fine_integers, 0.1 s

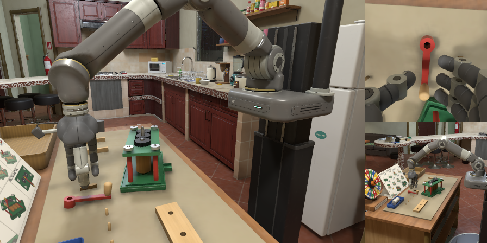R 721 9 99, 0 0 -100, -9 -100 0, 31, tips 0 -29 176, 30 26 178, 0 26 178, -30 26 178. Base. Camera 754 646 412, -46 -85 -26, -88 47 0
72076,856,9883,31341,-1392,-42,3129,0,-2863,17605,3034,2610,17809,0,2596,17814,-3034,2596,17811,0,0,0

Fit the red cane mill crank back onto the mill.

71769,878,8169,31340,-1378,-38,3202,0,-2868,17630,3034,2605,17806,0,2616,17809,-3034,2637,17822,-13,0,-2
